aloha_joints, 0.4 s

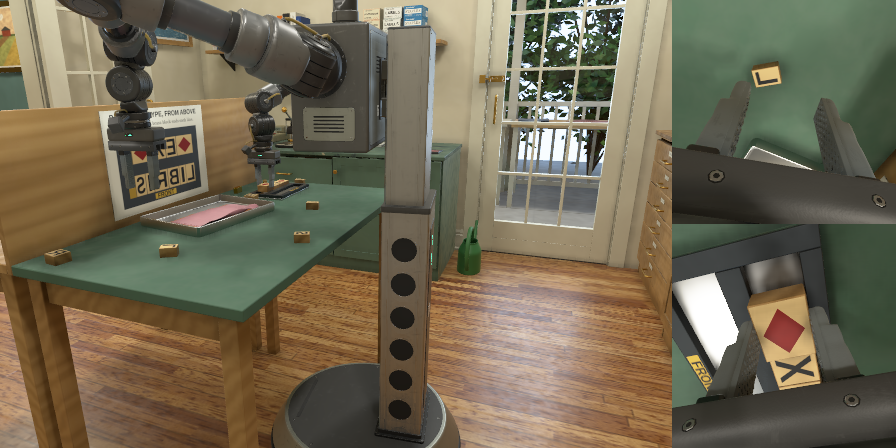R joints 93 53 -116 111 -67 -6 62, 449 -379 42, 0 -1 -100, 99 -11 0, 39. L joints 120 46 -125 126 -68 9 76, 431 320 183, 0 0 -100, 100 1 0, 51. Torso joints 736. Base. Camera -250 1198 384, 26 -93 -28, -96 -26 -1
[2.100, 0.801, -2.182, 2.208, -1.189, 0.161, 1.333, 0.46, 1.629, 0.927, -2.033, 1.930, -1.176, -0.112, 1.085, 0.36, 0.736, 0.000, 0.000, 0.000]

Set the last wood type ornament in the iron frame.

[2.079, 0.800, -2.188, 2.205, -1.179, 0.138, 1.332, 0.46, 1.587, 0.923, -2.035, 1.904, -1.145, -0.137, 1.063, 0.33, 0.745, 0.000, 0.000, 0.000]
